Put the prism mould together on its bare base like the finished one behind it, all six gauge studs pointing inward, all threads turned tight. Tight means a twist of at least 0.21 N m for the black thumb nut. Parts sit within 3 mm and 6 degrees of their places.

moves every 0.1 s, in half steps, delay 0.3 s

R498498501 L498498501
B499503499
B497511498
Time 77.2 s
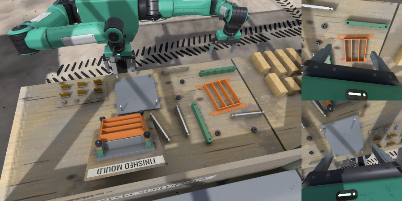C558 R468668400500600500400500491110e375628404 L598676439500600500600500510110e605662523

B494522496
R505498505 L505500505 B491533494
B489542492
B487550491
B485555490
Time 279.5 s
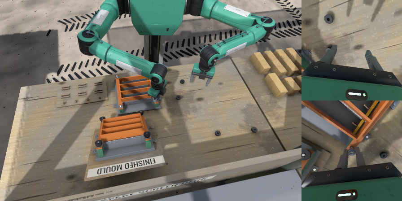C558 R512720391501600499557500582021e428653432 L574713414499600499596500472081e652656464

R499512502
hold
R498500501
hold
hold
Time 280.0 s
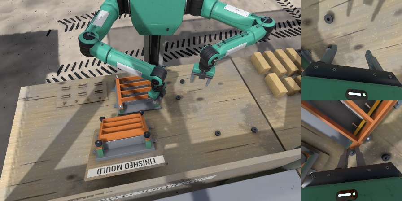C558 R512724391501600499557500582021e428656431 L574713414499600499596500472081e652656464

R499498504500500500510
hold
R498498501
hold
hold
hold
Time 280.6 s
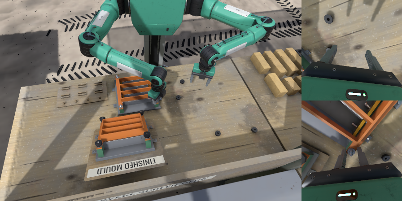C558 R512724391501600499557500582031e428656431 L574713414499600499596500472081e652656464

R499488502e502490501 L490504512500492500471
R497476503 L480510526500482500500
R495462503 L467518543501470498500
R485454500 L456528558501458498500
R462460493 L450532565500452500500
R438474491 L448532566499450502500
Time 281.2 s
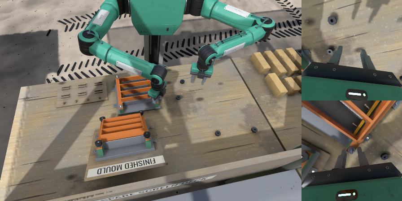C558 R512721391501600499557500582031e428654432 L571715418499600499598500481052e652656464

R417486485 L448532564500452500500
R404494481 L457528556500458500500e477512477
R395496481 L469520543500470500500
R397496481 L480510526500482500500
R397498481 L490504514500490500500
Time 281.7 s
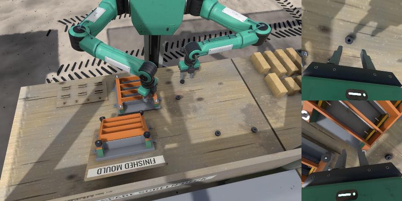C558 R497713387501600499557500582031e418650435 L557724434500600499597500526052e647660459

R401498482
R399498482e452500528
R400498480e459498526
R400496480
R397498481
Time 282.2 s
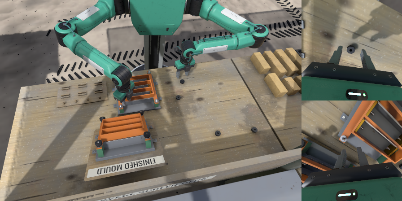C558 R468713381501600499557500582031e400651443 L554727439500600499593500538052e644662456

R399498482
R399498482
R399498482
R402496480
R402496480
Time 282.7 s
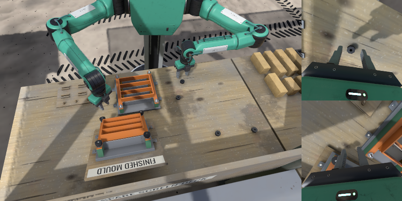C558 R440713375501600499557500582031e387652452 L553727439500600499593500538052e644662456

R401498482e488500511
R405498483
R411496483
R435496488
R462496493
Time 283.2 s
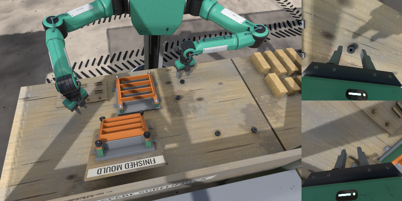C558 R412713369501600499557500582031e381653458 L553726439500600499593500538052e644662456

R484498498
hold
hold
hold
R501496502
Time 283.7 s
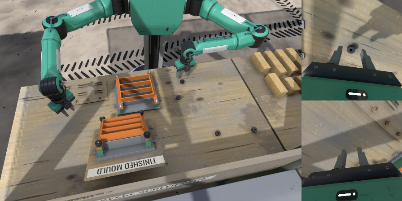C558 R399713366501600499557501582031e380654458 L553727439500600499593500538052e644662456

R503496503
R506496502
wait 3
L503506497500500500492
L507516490
L509526484
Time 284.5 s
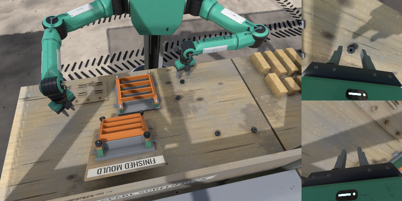C558 R399712366500600499557501582031e380653458 L553727439500600499593500538052e644662456

L509532484500502500500
L505532489
L502528499499500502500
L501522502
R501496504 L501516502
